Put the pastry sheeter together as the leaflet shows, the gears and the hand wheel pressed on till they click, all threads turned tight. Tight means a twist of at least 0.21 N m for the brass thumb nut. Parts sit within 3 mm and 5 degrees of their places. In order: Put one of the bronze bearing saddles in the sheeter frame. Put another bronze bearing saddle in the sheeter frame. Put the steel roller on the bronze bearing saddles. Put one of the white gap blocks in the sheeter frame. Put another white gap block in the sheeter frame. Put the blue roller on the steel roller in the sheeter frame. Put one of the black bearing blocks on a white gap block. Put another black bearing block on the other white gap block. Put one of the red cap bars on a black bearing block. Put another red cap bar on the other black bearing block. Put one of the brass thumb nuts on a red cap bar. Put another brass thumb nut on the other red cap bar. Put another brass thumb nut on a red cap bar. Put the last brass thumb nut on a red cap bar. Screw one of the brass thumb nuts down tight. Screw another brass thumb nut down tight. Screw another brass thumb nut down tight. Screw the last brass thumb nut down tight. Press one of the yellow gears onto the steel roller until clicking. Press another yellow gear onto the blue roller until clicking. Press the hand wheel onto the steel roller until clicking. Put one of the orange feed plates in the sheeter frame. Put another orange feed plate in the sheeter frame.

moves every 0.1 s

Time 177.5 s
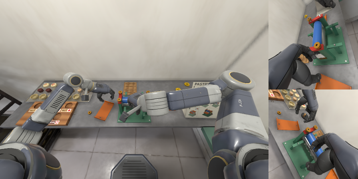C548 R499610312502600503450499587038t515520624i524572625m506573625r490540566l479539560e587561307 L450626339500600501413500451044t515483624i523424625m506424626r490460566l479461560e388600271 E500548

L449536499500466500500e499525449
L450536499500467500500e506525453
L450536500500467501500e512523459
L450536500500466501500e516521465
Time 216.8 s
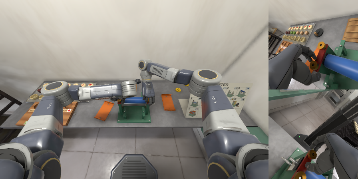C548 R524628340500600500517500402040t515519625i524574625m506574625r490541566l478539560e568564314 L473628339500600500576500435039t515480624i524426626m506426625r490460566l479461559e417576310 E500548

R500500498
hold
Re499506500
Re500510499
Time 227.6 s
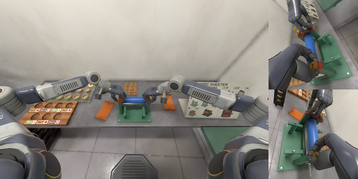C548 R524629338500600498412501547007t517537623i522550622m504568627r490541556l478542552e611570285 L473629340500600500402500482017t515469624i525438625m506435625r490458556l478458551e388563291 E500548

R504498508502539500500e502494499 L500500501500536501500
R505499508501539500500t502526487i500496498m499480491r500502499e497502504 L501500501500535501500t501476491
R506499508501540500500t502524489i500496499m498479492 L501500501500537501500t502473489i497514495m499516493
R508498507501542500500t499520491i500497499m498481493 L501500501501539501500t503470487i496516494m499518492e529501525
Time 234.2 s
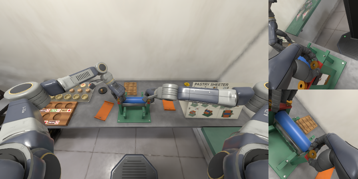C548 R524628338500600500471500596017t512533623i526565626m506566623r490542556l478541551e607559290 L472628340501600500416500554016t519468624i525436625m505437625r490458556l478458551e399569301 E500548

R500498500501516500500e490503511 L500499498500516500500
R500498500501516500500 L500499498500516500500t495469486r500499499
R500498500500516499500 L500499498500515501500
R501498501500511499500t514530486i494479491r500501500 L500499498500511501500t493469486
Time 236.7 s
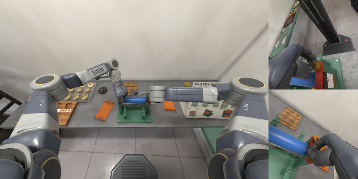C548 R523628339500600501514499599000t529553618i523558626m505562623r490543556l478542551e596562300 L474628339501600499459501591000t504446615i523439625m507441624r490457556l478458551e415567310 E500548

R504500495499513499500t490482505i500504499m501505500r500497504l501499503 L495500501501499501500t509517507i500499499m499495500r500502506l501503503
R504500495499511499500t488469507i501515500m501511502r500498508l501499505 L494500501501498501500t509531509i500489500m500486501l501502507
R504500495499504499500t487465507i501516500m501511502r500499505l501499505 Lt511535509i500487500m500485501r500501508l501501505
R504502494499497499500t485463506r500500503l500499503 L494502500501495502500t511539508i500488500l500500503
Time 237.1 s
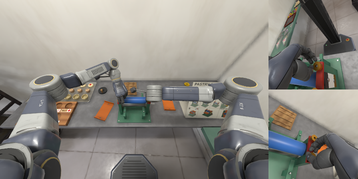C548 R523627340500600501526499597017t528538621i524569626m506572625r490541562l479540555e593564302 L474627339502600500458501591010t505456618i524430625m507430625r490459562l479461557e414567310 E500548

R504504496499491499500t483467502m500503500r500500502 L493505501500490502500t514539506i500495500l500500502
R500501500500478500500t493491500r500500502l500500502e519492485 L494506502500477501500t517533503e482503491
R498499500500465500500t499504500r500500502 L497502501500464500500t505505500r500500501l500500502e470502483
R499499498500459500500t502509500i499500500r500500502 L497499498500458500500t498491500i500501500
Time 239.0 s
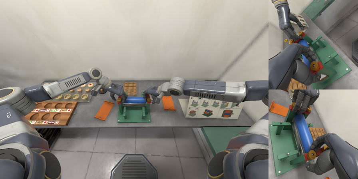C548 R525628339500600500430500572040t514519624i523574625m506574625r490540566l479539559e608548287 L472628339501600500400501509040t515481624i524426625m507426625r490460566l478461559e390567293 E500548

hold
Ri500499500 Lt500501500m500501500
R499499499t501509500i500491500m500491500 L499500498t500492500i500509500m500509500
R499499499500499500500t501512500i500488500m500488500 L498499498500501501500t500489500i500511500m500512500
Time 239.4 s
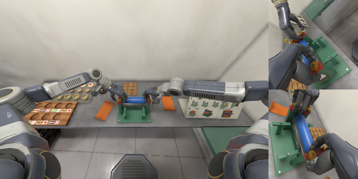C548 R524628339500600500430500572037t515520624i523572625m506573625r490540566l479539559e608548287 L472629339500600500400500509038t515481624i524427625m507428625r490460566l478461559e390567293 E500548

Rt500511500i500488500m500488500 Lt500489500i500511500m500512500
R499500499500501500500t500510500i500499500m500495500 L500499499501501500500t500489500i500507500m500502500
R500500498500504500500t500506498i499496498m500497498r500500499 L499500499501503500500t500499500i500501500m499503499l501500500
R500500497500506500500t502519493i499490496m499491495r500500497l500500498 L499500499500506500500t501487496i499506498m499508496r500500498l501500499
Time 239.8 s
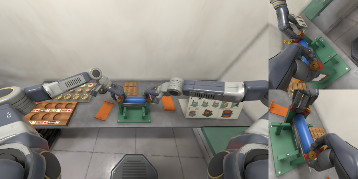C548 R524628339500600500432500573021t515529625i524566626m507566626r490540566l479539559e608549287 L472628339500600501401500512021t515471625i524435626m507434626r490460566l478461559e390567293 E500548

R500500498500509500500t504529486i498483493m499484492 L500500499500510500500t502479492i498511496m499514494r500500497l501500497
R500500499500512500500t504529487i498483494r500500497l501500497 L500500499500512500500t502479492
R499499498500513500500t505530487i497482494m499482493r500500497l501501497 L500499499500513500500t501478492i498514496m499515495r500500497
R499499498500514499500e496505506 L500499499500514500500t500475490i498515495m499516494r500500497l501500498e511498511
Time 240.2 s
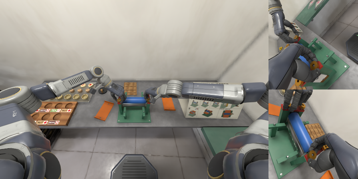C548 R524628339500600500444500583018t513532623i525563625m506565625r490540562l479539556e608551288 L472629339500600500404500528018t518469624i524436625m506436625r490460563l479461557e394569296 E500548

R500499499500514499500r500500497l500500498 L500499499500514500500t499472488i497517494m500516493l501500498
R500499499500513500500t508530487r500500497l500500498 L499499499500512500500t498468486i497518493m500517492r500500497l500500498
R500499499501508500500 L499499499500508500500r500500497l500500498
Rt509531487m500484493r500501497l500501498 Lt495469486m500516493l500500498
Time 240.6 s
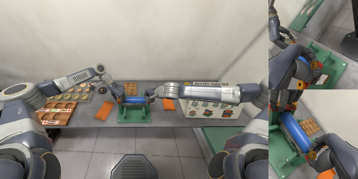C548 R524628339500600500459500591017t511531623i525562625m505564625r490540559l479540554e607553290 L472628339500600500410500544016t521469624i524436625m505438625r490460560l479460554e397568299 E500548

Li497519493r500499497l500499498
hold
R501499499500501500500t511531487i496483494r500501499l500501499 L499499498500501501500t493469486l500499499
R501499499500507500500 L499499498500506501500
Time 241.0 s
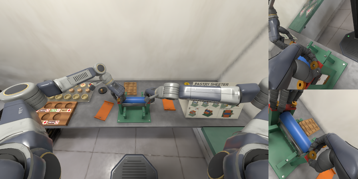C548 R524628339500600501459499591017t512531623i525562625m505564625r490541557l478541552e607553290 L472628339500600500410500544017t521469624i523436625m506438625r490459557l479459552e397568300 E500548

R500499499500512500500 L499499499500512500500t492469486r499499499l500499499
R500499499500515500500i496482493r499501499l500501499e491503510 L499499499500515500500
R500499499500515500500 L499499498500516501500
R500499499500515499500 L499500498500516501500t490469486m500515493r500498499
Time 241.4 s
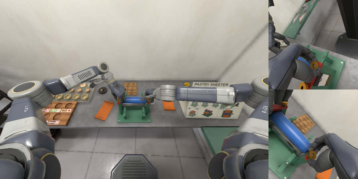C548 R524628339500600500478499598016t512531623i526562625m505563625r490542556l478542551e604556293 L472629339500600500420500561017t521469624i523435626m506438625r490458556l478458551e402569303 E500548

R500499499500514499500t511531486i495482493r500501500 L499499498500514500500
R500499499500509500500 L499499498500509500500t489469485
R500499499500504500500
Rt514531486 L498499497500502501500t497470487i498521492m500513494
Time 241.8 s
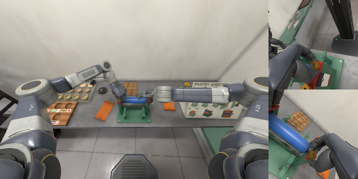C548 R524628338500600500491500600017t511531623i525562625m505564625r490543556l478542551e601558295 L472628340501600500429500570017t513469623i523435626m506439625r490457556l478458551e405569305 E500548

hold
R501499499500502500500 L498499497500502501500
R501499499500507500500 L497499497500507501500
R500499498500512499500 L497499497500512500500e510495507
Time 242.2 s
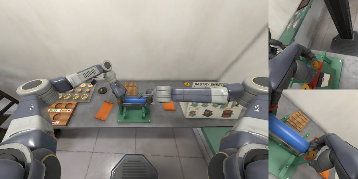C548 R524628338499600500493500600017t512531623i525563625m505563625r490543556l478542551e601558296 L473628340500600500430500571017t513469624i523435626m506439625r490457556l478458551e406569306 E500548

R500499498500509499500t515532485i495481492 L497499497500510500500
Lt502471488i498522492
L494499497t515476490m499514493
Ri496478491m500488494 Lt515483493i497519493
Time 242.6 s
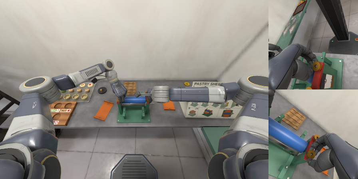C548 R524627338500600500502500600015t516532623i524565626m505558623r490543556l478542551e598558297 L473628339501600500438501579000t503451616i524440625m507444623r490457556l478458551e407567307 E500548

R495499499500502500500t510531486m501492496 Lm498513494
R495499499500507500500e493500506 Lt513488495i496517494m497514493
R495499499499512500500m501494497e489502509 Lt512492498i498515495m497513494
R494499499499514500500e486502511 Lt512497500i499513496m498511495
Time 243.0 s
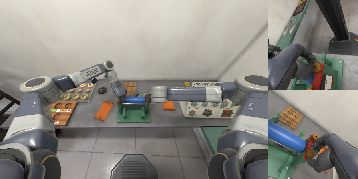C548 R524628339500600500512500599015t515532623i522566626m506558623r490543556l478542551e596559300 L473628339501600500439501579000t505448616i523441625m508443624r490457556l478458551e407567307 E500548

R494499498500514500500 Lt511502503i499510497m498509497
R494499499500509500500 Lt511505504i499508498m499507498
Rt510530486m499496499 Lt511508505i499506498m499505498
R492499500500501500500 Lt511510505i499505498m499504498
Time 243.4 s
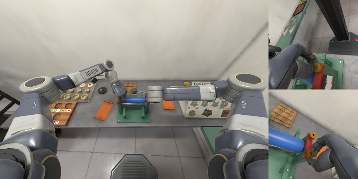C548 R524628339501600500525500597013t515533623i520566625m506556622r490543556l478542551e592560303 L473627339501600500439501579000t505450618i524442626m507443626r490457556l478458551e407567308 E500548

Lt510511505i499504498m499504498r500501501l500500501
Lt510512505i499503499r500501502l501501502
R493499500500499501500t508523491i500482494m500498499 Lt510513506m500503499r500501503l501501503
Rt503508498i500494499m500499500 Lr500501504l501501503
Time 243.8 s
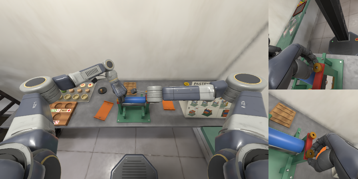C548 R524628339501600500525500597013t515533623i520566625m505555622r490543556l478542551e592560303 L473627339501600500439501579000t505450618i524441626m507442626r490458558l479459553e407567308 E500548

Rt500499500i500501500m500501500 Lt510514506r500501504l500501503
R492499500500498500500t500498500i499502500m500502500
R493499500500497500500t501497500i499503500m500504500 Li500503500m499503499r500501502l500501502
R493499500500495501500t501497500i499504500m500505500 Lr500501502
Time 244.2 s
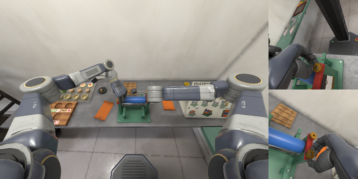C548 R524628339501600500524499597019t514529624i520568626m505558623r490543556l478542551e592560303 L473627339501600500439501579000t505450618i524441626m507442626r490459562l478460556e407567308 E500548

R494499499500490501500t502489500i501510499m501516501r500498503l501498502 Ll501500502
R495499499500476500500t502488501i503507500m501518502r500497504l501497504
R496500499499464500500t501491501i503502500m502518502r500498507l500498504e528488476 Li499502499r500500501
R499500499500459500500t500497500m501506501l500499503e529482472
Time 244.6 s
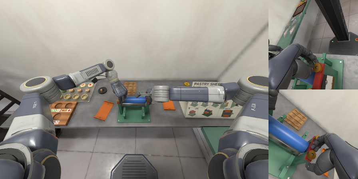C548 R523628339500600500492500600043t516518624i522576626m506576625r490540560l478539554e600558297 L473627339502600500439501579000t505450618i524441626m506442626r490460563l479461558e407567308 E500548

R499500499500458500500t499501500i501498500m500499501r500500504
R498500499500463500500i501499500l501500502
R498499500500469500500m500497500r500500502e504473490 Lt510515506m500503499
R498499500500474500500m500498500r500500502l500500502
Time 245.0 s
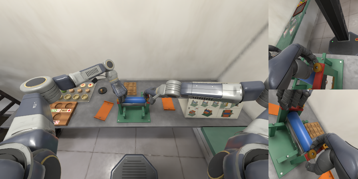C548 R523628339501600500440501580041t515519624i523574626m506575625r490540564l479539557e605548289 L473627339501600500439501579000t505450618i524441626m506442626r490460564l479460558e407567308 E500548

R497499501500484501500l500500502e498487498
hold
R498499499500499500500l500500502
Rm500501500
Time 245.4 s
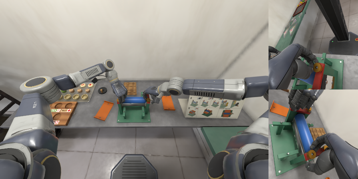C548 R524628339500600500430500571040t515519624i524574626m506574625r490540566l478539559e605544289 L473627339501600500439501579000t505450618i524441626m507442626r490460564l479460558e407567308 E500548

Rl501500501
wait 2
R496500500
R495500500
hold
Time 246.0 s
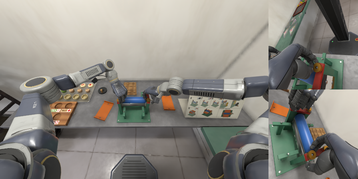C548 R523628339500600500430500571040t515519624i524574626m506575625r490540566l479539560e605544289 L473627339501600500439501579000t505450618i524441626m507442626r490460564l479460558e407567308 E500548

hold
Rt500502500i500498500m500498500
R497499499t500510500i500489500m500490500
R496499499501501499500t500512500i500487500m500488500
Rt500511500i500487500m500488500
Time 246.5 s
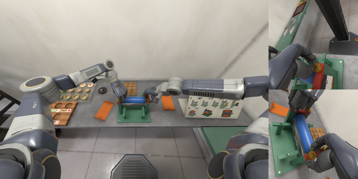C548 R523628339500600501430500572023t515528625i524565626m506566626r490540566l479539560e604544289 L473627339501600500439501579000t505450618i524441626m507442626r490460564l479460558e407567308 E500548

R497500499500503500500t500509500i500498500m500495500
R498500499500506500500t501506498i499495498m500497498
R498501498500510500500t503520493i498489496m499492496r500500498l500500498
R498501499500512500500t504531486i497482493m499485492r500500497
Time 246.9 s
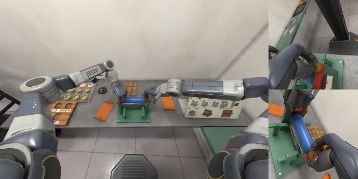C548 R523628339500600500439499579020t514530624i524563626m506565625r490540565l479539559e605545289 L473627339501600500439501579000t505450618i524441626m507442626r490460564l479460558e407567308 E500548

R498500499500513499500t505533486i497481493m499483492l500500497e497506504
R498500500500514499500t505533486i497480493m499482492r500500497
R498499500500514500500t504528489i497482494m499483493r500500497l501501498
R499499500500513500500t505532486i497482493m500481492l501501498
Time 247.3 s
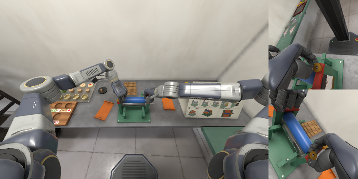C548 R522628339499600500455499590017t513531624i524561625m505565625r490540561l479540556e604549291 L474627339502600500439501579000t505450618i524441626m507442626r490460564l479460558e408567308 E500548

R499499500500508499500r500500497l501501498
Rl500500498
Rt507532486r500501497l500500498
hold
R499499500500501500500t508532486r500501498l500501498
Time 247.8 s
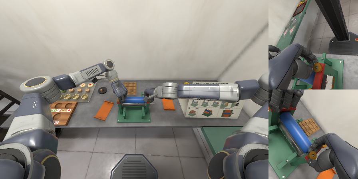C548 R522628339500600500460500592017t513531624i525560625m508565625r490541558l479540553e604550292 L473627339501600500439501579000t505450618i524441626m507442626r490460564l479460558e408567308 E500548

R499500500500506500500
R499500499500512499500
R499499499500515499500m497480491r499501499l500501499e491504509
R499500500500515499500
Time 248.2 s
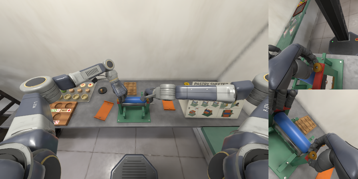C548 R522628339500600501471499596016t512531624i525559625m509566626r490541557l478541552e602552294 L473627339501600500439501579000t505450618i524441626m507442626r490460564l479460558e408567308 E500548

R500500500500515499500t510532486i495485494m497479490
R500499499500515499500t512533485r500501499
R501499500500510499500
Rt514532485i497486494m496478489
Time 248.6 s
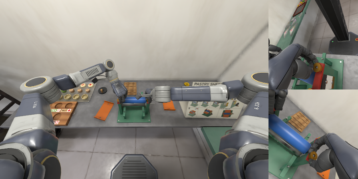C548 R522628339500600501491499600016t510531623i523559625m509566626r490542556l478542551e599555298 L474627339502600500439501579000t505450618i524440626m507442626r490460564l479460558e408567308 E500548

hold
R502500500
Rt511525490i498490496m498482492
Rt503509498i499497499m500494498 Lt509518506i500499499m500498499r500500501l500500501
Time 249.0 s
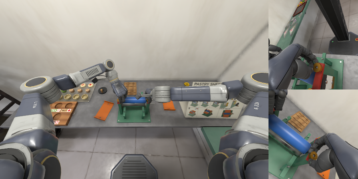C548 R522628339500600501491499600017t511531623i524559625m506567626r490543556l478542551e599555298 L474627339502600500439501579000t505450618i524440626m507442626r490460564l479460558e408567308 E500548

Rt499499500i500501500m501501500 Lt508525507i500491500m500490500r500500502
R502500500499501499500t499498500i500502500m501502500 L491503502501498502500t507529506i501486499m500485499l500500502
Rt500497500i500503500m500503500 Lt508532507i500487500m500487500
Rt500496500i499503500m500503500 L491505501500498502500t511535507
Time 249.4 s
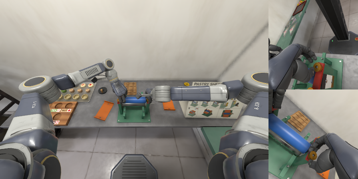C548 R523628339500600501492499600023t511528624i524563625m507570626r490543556l478542551e599555298 L473626340501600501438500579020t505462619i524427626m507427626r490460566l479461560e408567308 E500548

R500500500500499499500t502490500i500513499m500509499r500500503l501498503 Lt515534506m500497500
Rt503491500i499514499m499506499r500499504l500499503 L494508501499498501500t518533505
Rm499502499r500498507l500499504 L499502500500498500500t506507501
Rt502498501i500503501r500499504l500499502 Lt498493500
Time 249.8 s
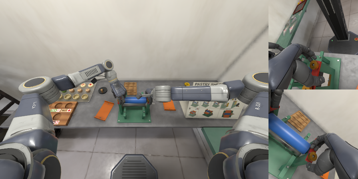C548 R523628339501600500491500600042t513519624i523577625m507576625r490541561l478541555e600554296 L472628339500600500437500577051t520492625i524426626m507426626r490460566l479461560e408567307 E500548

Rt502500501i500498501r500500504l501497504 Lt494488500
Rr500500502l501498503 Lt496491500
Rr500500502l501499503
Rr500500502
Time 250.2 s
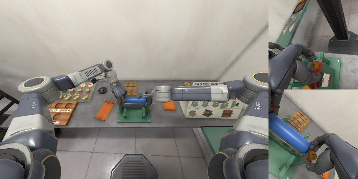C548 R523628339501600501491500600040t515519625i523574626m507575625r490541564l479538558e600554297 L472628340500600500437499577040t515482625i524426626m507426626r490460566l479461560e408567307 E500548

Rr500500502
R501500498l500501501
R502500498r500499501
hold
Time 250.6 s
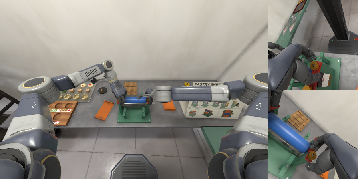C548 R524628339501600500491500600040t515519625i523574626m507575625r490540566l479539559e600555297 L472628340500600500437499577040t516481625i524426626m507426626r490460566l479461560e408567307 E500548

hold
R500499499
hold
R500495499t500498500i500502500m500502500 L500495498t499502500i500498500m500498500
R501487499e501489498 L500485498500499500500
R505480500e504483494 L500480498500494500500
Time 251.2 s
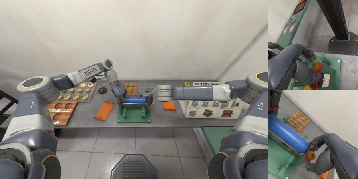C548 R524626339501600500490500600042t515518625i523575626m507576625r490540566l479539559e601552296 L472625339500600500436500577043t515482625i524424626m507424626r490460566l479461560e407566307 E500548

R513477502500499500500e511483486 L499483498500487500500
R521477504e518486479 L500490498500481500500
R529479506500499501500e522497473 L500494499500476500500
R536479508500498501500e526502467 L500496499500472500500
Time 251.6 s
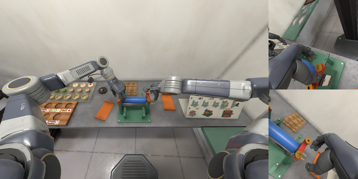C548 R533616341500600500489500599044t515518625i523576626m507577625r490540566l479539559e608547287 L472620339499600500418499557044t515483625i524424626m507424626r490460566l479461560e401564302 E500548

R542477510500498500500e526506464 L500497499500469500500
R545475511500498500500e523509464 L500497498500468499500
R545476511500498500500 L500496498500467499500
R541477510500498500500 L500496498500467500500
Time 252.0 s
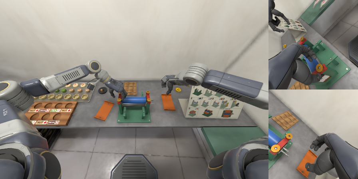C548 R551606346500600500486500599044t515518625i523576626m507577625r490540566l479539559e618549271 L472619339500600500401500512044t515483625i524424626m507424626r490460566l479461560e390561294 E500548

R535480508500498500500 L500497498500467500500e487481484
R528484507500498500500 L500497499500467500500
R521487505 L500496499500467500500
R514491503 L500496498500467500500e497472491
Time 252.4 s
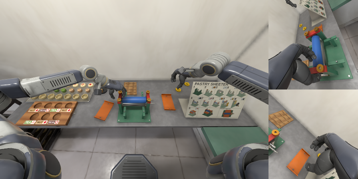C548 R564598349499600500484500599044t515518625i523576626m507577625r490540566l479539559e621549263 L472617339499600499407499463044t515483625i524424626m507424626r490460566l479461560e386550288 E500548

R507496500 L500497498500467500500e499482495
R501499499 L500497498500468499500e501494499
L500496498500467500500e500508503
L500496499500466500500e505510509
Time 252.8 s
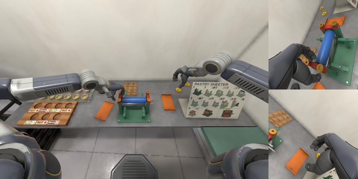C548 R566598350500600500484500599044t515518625i523576626m507577625r490540566l479539559e621549263 L472617338500600499435499424044t515483625i524424626m507424626r490460566l479461560e386547287 E500548

L500496500501466500500
L501496500501466500500
L501496499500466500500
L500496499500467500500e525497524
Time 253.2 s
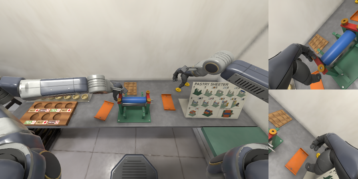C548 R566597350500600500484500599044t515518625i523576626m507577625r490540566l479539559e621549263 L473615339500600499480499402044t515483625i524424626m507424626r490460566l479461560e392548294 E500548

L500497498500468500500e527495524
L500497498500470500500
L500497498500473500500
L500498499500478500500
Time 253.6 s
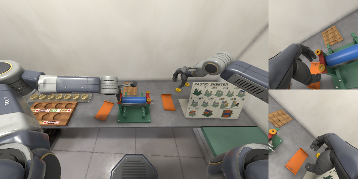C548 R566598350500600500484500599044t515518625i523576626m507577625r490540566l479539559e621549262 L473614338501600500525500403044t515483625i524424626m507424626r490460566l479461560e402547303 E500548

L500498499500484500500e515498510
L499499498500489500500
L499499498
hold
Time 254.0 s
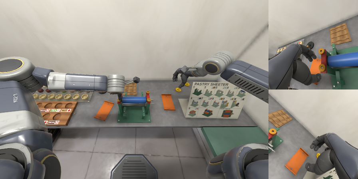C548 R566598349500600500484500599044t515518625i523576626m507577625r490540566l479539559e621549262 L473613338501600500541500409044t515483625i524424626m507424626r490460566l479461560e407547306 E500548

L499499499500500500500
hold
B502500500
B511500501
B523499501
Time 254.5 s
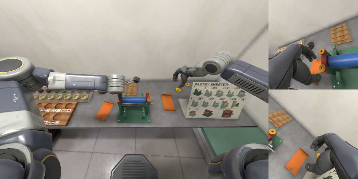C548 R566597350500600500484499599044t515518625i523576626m507577625r490540566l479539559e621549264 L473613339501600500541500409044t515483625i524424626m507424626r490460566l479461560e407547307 E500548

B533499501
B535499501
B530499502
B519500501
